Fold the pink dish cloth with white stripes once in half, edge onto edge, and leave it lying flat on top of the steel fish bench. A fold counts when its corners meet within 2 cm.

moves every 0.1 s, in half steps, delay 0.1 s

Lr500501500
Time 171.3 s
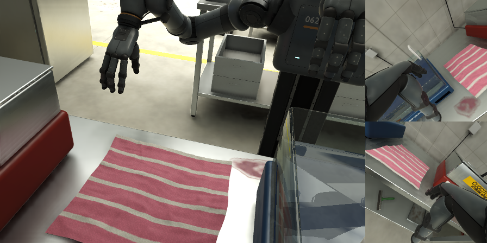C536 R468602440500600499468499405096t517487622i529606624m506607625r482607621e513598530 L562551372500600500532500595096t517513622i529394623m506393625r482393621e656524381

R502502490t500501500r500496500 L485506512t500499500r500505500
R503506475t500510503i500494502m500497501r501494500 L464516527t500489503i500506502m500503501r501506500
R501508464503502499500t500502501i500498501m500497500r500498500 L444526541503498499500t500498501i500502501m500503500r500502500
R500510455t500505501i500495501m500492500r500496500 L433534548t500495501i500505501m500508500r500505500
R501512451503502499500t500508500i499492500m500489499r501491500 L438548541502498501500t500495500i499508500m500511500r501506500
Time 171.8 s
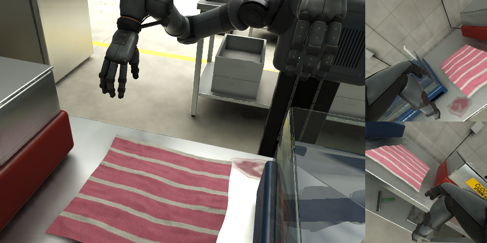C536 R468603434501600500467501406095t517492623i529602625m506604625r482602621e511597528 L553555379501600501531498595094t517507624i529398625m506396625r482398621e648524383

R504512448502502501500t500511501i499490500m500489500r501488500 L449566528502498501500t500494500i499510500m500511500
R507512447502504501500t500508500i499493499m500488500r501489500 L460580515502498501500t500491500i499507499m500510500r501508500
R509514448502504501500i499493499m500489500r501490500 L468586505502498501500t500496500i499506499m500505500r500505500
R508516450502502501500i499490499m500490500r500495500 L472588500502498501500t500496500i500503500m500505500r501509500
R507520453503502499500t500503498i499491500m500495500r500495500 L472590500503498499500t500495500i500504500m500505500r500505500
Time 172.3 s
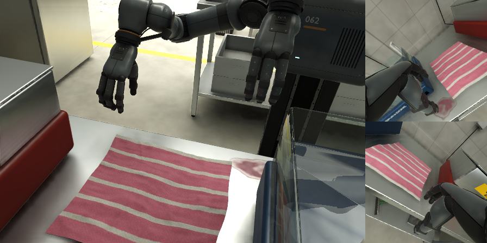C536 R470607420501600503465503407067t517503625i527588625m506586625r484586621e503593521 L541575385501600503530497595071t517498624i527411625m506410625r483409621e635530384

R508520456t500509499m500495500r500495500 L472590500503498499500t500490500i500504500m500505500r500505500
R508520460502502501500t500511500i500495500m500495500 L472588500502498501500t500490500i500504500m500505500r500505500
R508518462t500510500i500495500m500495500r500495500 L474586501502498501500t500491500i499508500m500505500r500505500
R506516466500502500500t500504500i500495500m500496500r500495500 L477582500502498501500t500497500i500505500m500505500r500505500
R507516470t500504500i500496500m500496500r500495500 L477574500502498501500t500497500i500504500m500505500r500505500e475546506
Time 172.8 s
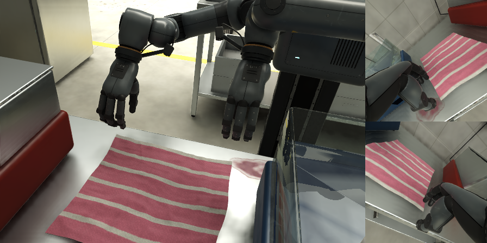C536 R472613408502600505463506407046t517515624i526577625m506578625r485579621e498590513 L533600385502600505528494596051t517486624i527419625m506418625r484417621e627541385

R506514472502500501500t500503500i500497500r500496500 L478566501t500497500i500505500m500506500r500505500
R505512476503500499500t500504500i500497500m500497500r500497500 L483558500500498500500m500506500r500505500
R506510479t500502500m500499500r500498500 L487548500t500497500i499506500r500505500
R503508486500502500500t500508499i500495499m500497499 L491532501t500496500
R502502494t500502500i500500499m500499500 L496512500502500501500t500492499i500505499m500503499
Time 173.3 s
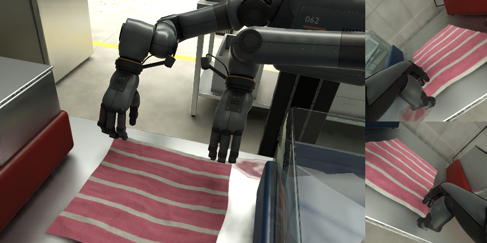C536 R473616402503600507463507407038t517519624i526573625m506573625r485574621e496590507 L528616385502600506526494596040t517483624i526426625m506426625r485425621e621550387

Rt500504500i500498500m500498500 Lt500486497i499508498m500505498r500501500
R502498501t500498501i500502501m500501501 L502498501t500499500i500501500m500501500
Rm500501500 Lt500504501i500497501m500498501
hold
Rt500499500
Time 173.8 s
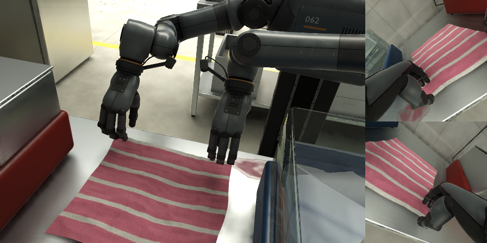C536 R473616401503600507462507408035t517521624i526572625m506573625r485574621e496590507 L528616385502600507526493596033t517477623i526429625m506428625r485426621e620551387

R500504500 L502504501
R501510503 L501508503
R501512503 L501510503
R501510503 L501510503
R499508502 L501510503
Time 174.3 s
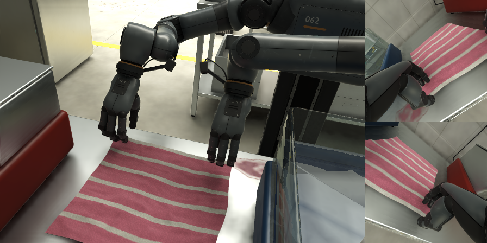C536 R473618402503600507462507408036t517520624i526572625m506573624r485574621e496590507 L528618386502600507526493596035t517479624i526428625m506427625r485426621e620552387

R502508501 L501508503
R502508501 L501508503
R502508501 L501508503
R500508500 L500510500
R500508500 L500510500
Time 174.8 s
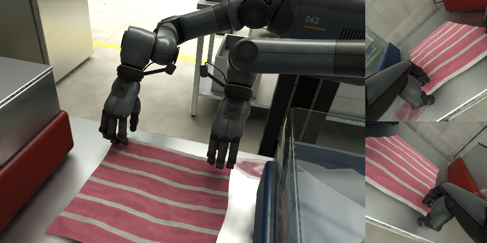C536 R473621402503600507462507408036t517520624i526572625m506573624r485574621e497591508 L528621386502600507526493596035t517479624i526428625m506427625r485426621e620553387

R500510500 L500508500
R501510503 L500508500
R501508503 L500508500
R500500500 L500496500
Ri500501500
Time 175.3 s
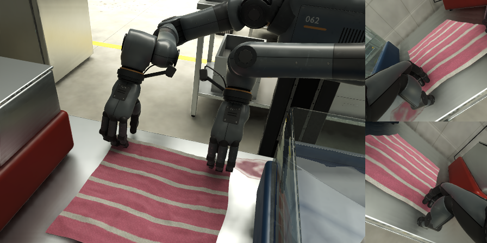C536 R473622402502600506462506408036t517520624i526572625m506573624r485574621e497592508 L528623386502600507526493596035t517479624i526428625m506427625r485426621e620554387

hold
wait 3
L500502500
hold
R500502500 L500504500
L500504500
